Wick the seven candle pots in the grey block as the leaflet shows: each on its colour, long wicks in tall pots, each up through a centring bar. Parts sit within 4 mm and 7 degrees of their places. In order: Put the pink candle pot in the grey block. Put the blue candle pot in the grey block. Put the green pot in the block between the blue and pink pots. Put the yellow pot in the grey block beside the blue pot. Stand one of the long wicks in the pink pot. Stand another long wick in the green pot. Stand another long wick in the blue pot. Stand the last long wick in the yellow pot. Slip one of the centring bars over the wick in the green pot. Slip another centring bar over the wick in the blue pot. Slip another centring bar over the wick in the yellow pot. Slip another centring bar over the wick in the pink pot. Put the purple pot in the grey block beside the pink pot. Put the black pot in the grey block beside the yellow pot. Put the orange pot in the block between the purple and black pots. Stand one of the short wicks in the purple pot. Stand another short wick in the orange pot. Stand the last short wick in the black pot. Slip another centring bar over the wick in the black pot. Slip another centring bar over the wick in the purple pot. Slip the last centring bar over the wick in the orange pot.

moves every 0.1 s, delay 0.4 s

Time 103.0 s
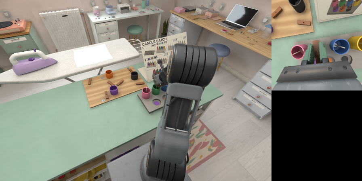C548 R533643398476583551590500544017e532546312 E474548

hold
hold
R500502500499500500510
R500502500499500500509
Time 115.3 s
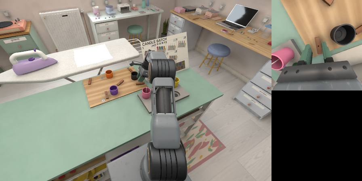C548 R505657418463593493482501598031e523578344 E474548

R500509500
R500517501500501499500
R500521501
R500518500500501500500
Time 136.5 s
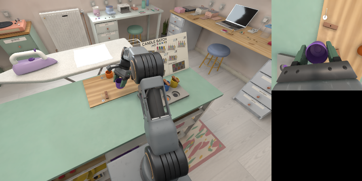C548 R476639390465588469434500575055e512559329 E474548

R543494488500519500500
R543493487500519499500
R543493487499518499500
R544494488499518500500
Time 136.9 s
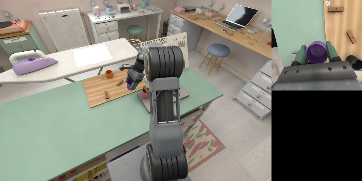C548 R497636384456588482460499592055e521551320 E474548

R544497488500518500500
R542502488500518499500
R534516490500515499500
R525531494500511500500
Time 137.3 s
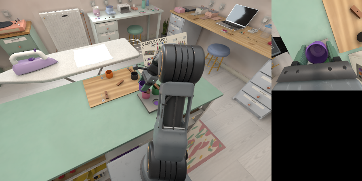C548 R513634379453588492484500599055e528545311 E474548

R514541497500506500500
R505542498
R500536499
R499528500
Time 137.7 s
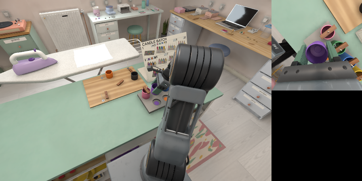C548 R529638374453588504508500600055e534545308 E474548

R500515500
hold
hold
hold
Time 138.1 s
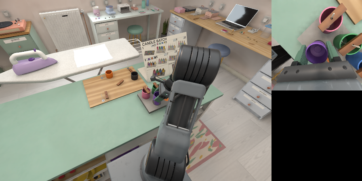C548 R532655374453588505511500599055e537550317 E474548

hold
hold
hold
R500502501
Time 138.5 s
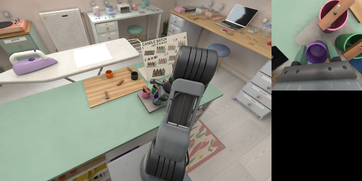C548 R532657374453588506511500599055e537550317 E474548

R500505501
R500506501
R500505500
R500506500
R500507500
R500507500
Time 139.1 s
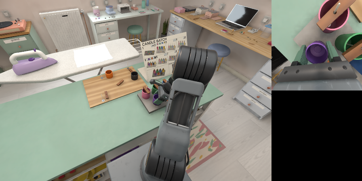C548 R532659374453588506511500599055e538551318 E474548

R500506500
hold
hold
hold
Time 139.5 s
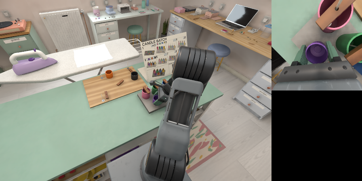C548 R532661374453588506511500599055e538553320 E474548

hold
R499501500500500500510
hold
hold
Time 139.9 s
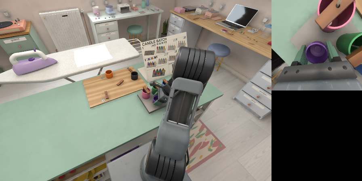C548 R532662374453588506511500599055e538553321 E474548

hold
hold
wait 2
R501499500
hold
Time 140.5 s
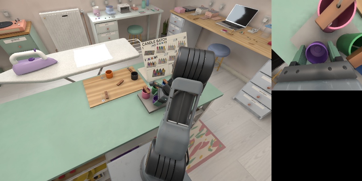C548 R532663374454588506511500599065e538553321 E474548

hold
hold
R500489500
R500476500500500500507
R500461501
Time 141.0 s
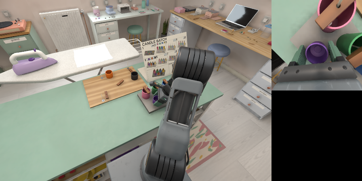C548 R532662374453588506511500599065e538553321 E474548

R498452504500501500500
R492453514500506500500
R485461526499511500500
R478478538499515500500
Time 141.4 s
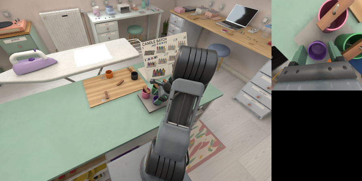C548 R532653374454588506512500599068e536549315 E474548

R475493544500518500500
R473502546501519500500
R473504546501519500500
R474505546501519500500
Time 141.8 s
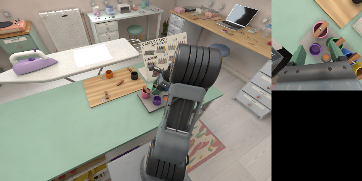C548 R526637384455589512526500597072e532545311 E474548

R475506546501520500500
R475506546501520500500
R475505546501520500500
R475505546501519500500
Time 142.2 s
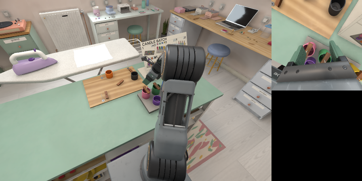C548 R515637404460589524551500586072e528550320 E474548

R475507545501519500500
R476515542501518500500
R480523536501516500500
R487527524500510500500
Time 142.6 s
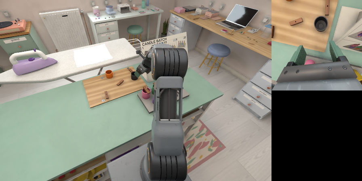C548 R503640426470588535576500565072e522559330 E474548

R494525511500505500500
R499516503
hold
R500501500501500500500
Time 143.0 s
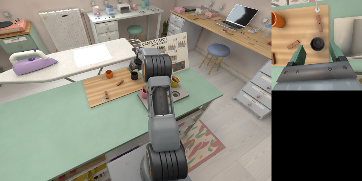C548 R496647438476589540587500550072e516572340 E474548

hold
hold
hold
R499511500
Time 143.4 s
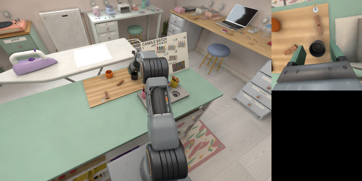C548 R496651439477588541587500549072e516574341 E474548

R498522500
R498526500
R499522499
R500513499
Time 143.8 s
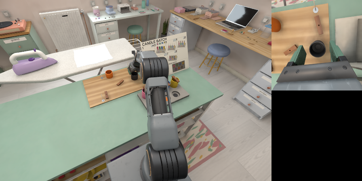C548 R495653439477588541587500549072e516574342 E474548

hold
hold
R500500500500500500474
hold
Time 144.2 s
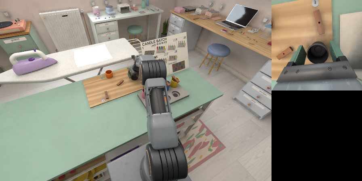C548 R495662439477588541587500549072e515578344 E474548

hold
hold
hold
hold
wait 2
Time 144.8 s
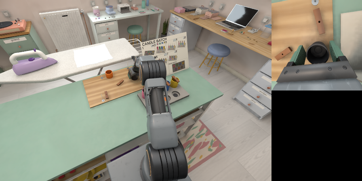C548 R495662439477588541587500549065e515579344 E474548

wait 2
R500487500
R501473500
R502458499
R506452497
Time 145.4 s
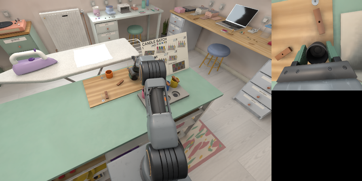C548 R495662439477588541587500549055e515579344 E474548

R516454491
R528463483
R538478477
R545490474
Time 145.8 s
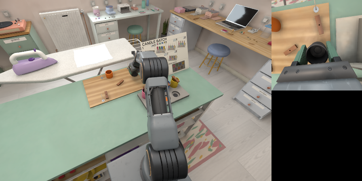C548 R496646438477588541587500549055e516571339 E474548

R547496472499501500500
R547498471
R547499471
R546499472
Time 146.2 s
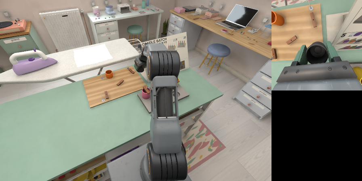C548 R511636429477588541587500549055e523559330 E474548

R547499472
R547499471
R547499471500501500500
R547499472
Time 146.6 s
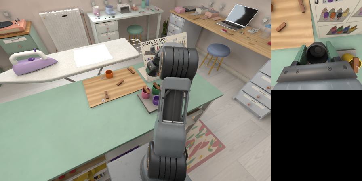C548 R531635417477588541588500548055e531552322 E474548

R547500472
R545504473
R538516478
R529529483499501500500
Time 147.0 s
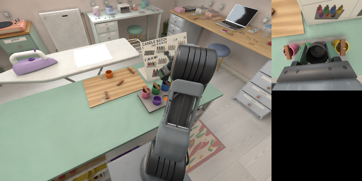C548 R551634404478588542588500547055e537549314 E474548

R516540490
R506542496
R501536499
R500527499
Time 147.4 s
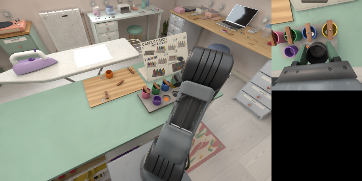C548 R568641395478588541588500547055e544550313 E474548

R499515499
hold
hold
hold
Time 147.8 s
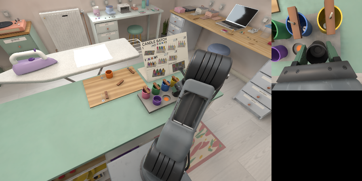C548 R569656393478588541589500546055e549555319 E474548

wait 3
R500502501
R500504501
R500505501
R500505500
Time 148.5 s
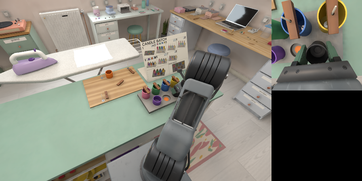C548 R569657393478588541589500546055e549556319 E474548

R500506500
R500507500
R500507500
R500506500
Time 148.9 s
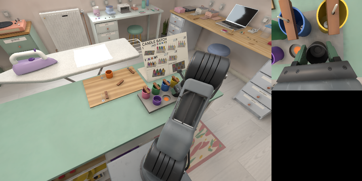C548 R569659394478588541589500546055e550557320 E474548

hold
hold
R500501500500500500510
hold
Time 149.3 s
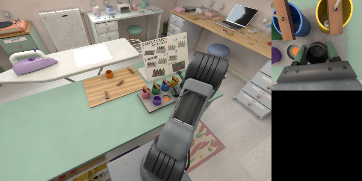C548 R569662394478588541589500546055e550558322 E474548

hold
R500500500
hold
hold
hold
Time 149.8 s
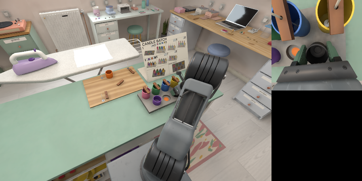C548 R569663394478588541589500546064e550558322 E474548

R500489500
R500477500500500500507
R499463501
R496455502
R484455507501499500500
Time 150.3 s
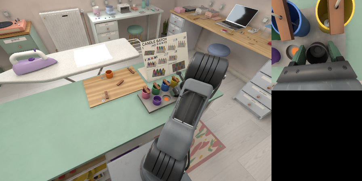C548 R569661394478588541589500546065e550558321 E474548

R471463512502499501500
R460479517502498501500
R453492519502498501500
R450500520502498501500
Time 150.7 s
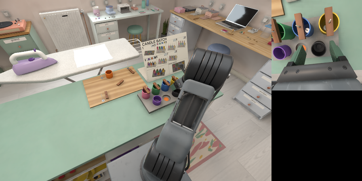C548 R564642396478588542588500547072e544550314 E474548

R451502520502498501500
R451503520502498502500
R451504520502498502500
R451503520502498501500
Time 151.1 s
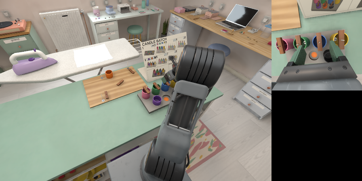C548 R547638403476587544587500549072e536548314 E474548

R451503520503498501500
R450503520503498502500
R450503519502498502500
R451503520502498501500
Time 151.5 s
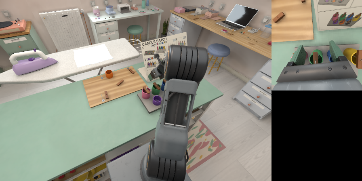C548 R526639411473585545586500552072e529550319 E474548

R450503520502498501500
R450503520503498502500
R450503520
R451503521502498502500
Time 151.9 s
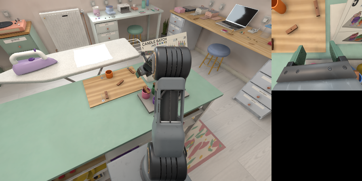C548 R504641420470583547584500554072e522555325 E474548

R450503521503498502500
R451503520503498501500
R450502520502498501500
R451503520502498502500
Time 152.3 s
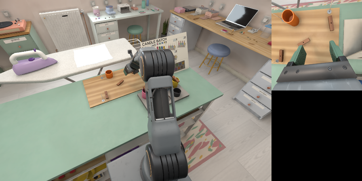C548 R483642429467581548583500556072e513562332 E474548

R451504520503498502500
R452506520503498502500
R456509518
R470515513501499501500
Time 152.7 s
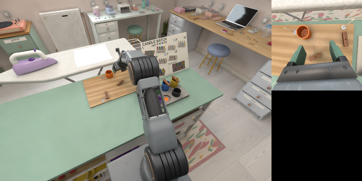C548 R461643437464579550581500559072e503572338 E474548

R486518506
R497513503
hold
hold
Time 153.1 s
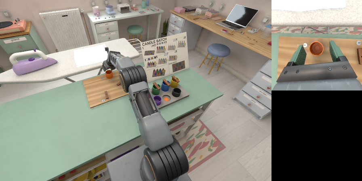C548 R443649444461577550580500561072e495589343 E474548

R501499500
hold
hold
hold
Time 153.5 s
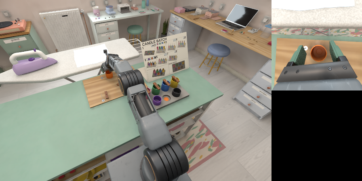C548 R442651445461577551580500561072e494592344 E474548

R501510498
R502521497
R501526498
R501522500501500500500
R500514500
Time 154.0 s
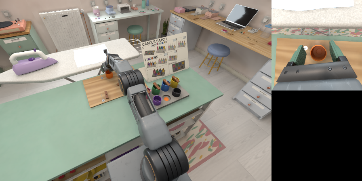C548 R442651445461577551580500561072e494592344 E474548

hold
hold
R500500499500500500474
hold
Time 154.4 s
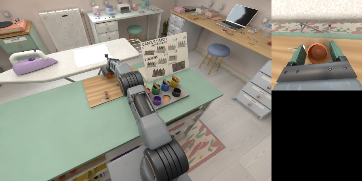C548 R443661444461577551580500561072e494595345 E474548

hold
hold
hold
hold
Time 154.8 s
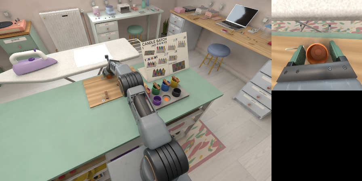C548 R443661444461576552580500561071e494595345 E474548

hold
hold
R502487500
R505474498
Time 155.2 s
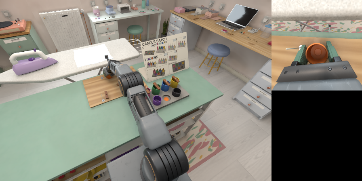C548 R443661444461576552580500561055e494595345 E474548

R519469490500501500500
R535475481499502500500
R545480476499503500500
R548486474500503500500
R549490473500503500500
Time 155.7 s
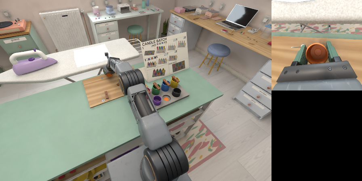C548 R446653442461576552580500560055e496586343 E474548

R550490473499503500500
R549490473499503500500
R548491473
R549491473500502499500
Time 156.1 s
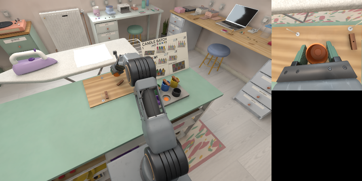C548 R466646432463576554583500557055e506567334 E474548

R550490474499503499500
R550490473499503500500
R550490473500503500500
R550490474500503500500
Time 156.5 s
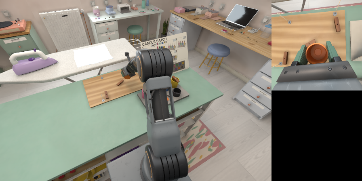C548 R487642420465576555584500554055e515555325 E474548

R550490474499503500500
R549491474499503500500
R549491474500503500500
R549490474500503500500
